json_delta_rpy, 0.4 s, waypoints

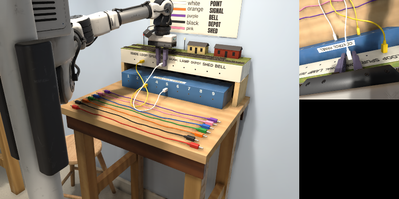R 867 94 132, 1 0 -100, -1 100 0, 20. Base. Camera -58 -447 407, 77 50 -38, 55 -84 1

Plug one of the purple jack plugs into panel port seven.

{"arm": {"position": {"x": -20.4, "y": -9.6, "z": 20.5}, "rotation": {"roll": -0.7, "pitch": -1.0, "yaw": -4.7}}}
